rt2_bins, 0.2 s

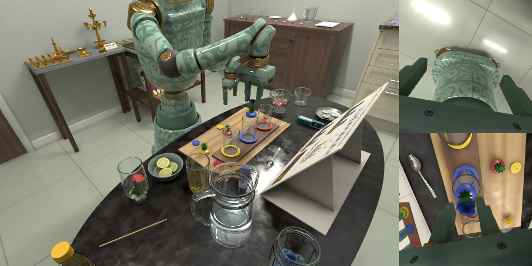R 589 -280 932, -1 -1 -100, -98 17 1, 31. L 341 71 722, 0 0 -100, 0 -100 0, 110. Base. Camera 820 -968 1300, -46 68 -58, 85 53 -5

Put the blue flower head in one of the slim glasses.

0 128 128 128 128 128 128 190 128 128 128 128 128 128 0 128 128 128
